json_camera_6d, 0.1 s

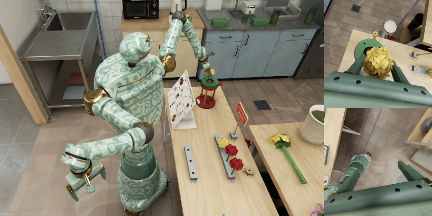R -273 299 840, -2 72 70, -70 49 -52, 110. L 363 -269 1688, 47 58 67, 15 69 -70, 69. Base. Camera 2118, 2 -72 -70
{"right": {"position": [-0.273, 0.299, 0.840], "rotation": [0.715, 0.500, -0.488, -0.698, 0.488, -0.523], "gripper": 0.110}, "left": {"position": [0.363, -0.269, 1.688], "rotation": [0.871, -0.431, -0.236, 0.154, 0.695, -0.702], "gripper": 0.069}, "base": [0.000, 0.000, 0.000]}

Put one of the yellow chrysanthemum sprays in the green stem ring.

{"right": {"position": [-0.273, 0.299, 0.839], "rotation": [0.715, 0.500, -0.488, -0.698, 0.488, -0.523], "gripper": 0.110}, "left": {"position": [0.354, -0.308, 1.720], "rotation": [0.842, -0.519, -0.146, 0.298, 0.674, -0.676], "gripper": 0.068}, "base": [0.000, 0.000, 0.000]}
